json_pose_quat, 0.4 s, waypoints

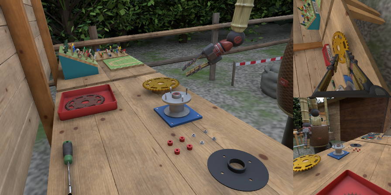R 616 -151 116, 82 -7 -57, -57 5 -82, 23. Base. Camera 715 882 435, 12 -90 -41, -99 -10 -8
{"arm": {"position": [0.616, -0.151, 0.116], "rotation": [0.315, -0.600, 0.651, -0.342], "gripper": 0.023}, "base": [0.000, 0.000, 0.000]}

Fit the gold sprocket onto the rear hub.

{"arm": {"position": [0.636, -0.149, 0.050], "rotation": [0.445, -0.509, 0.556, -0.484]}}
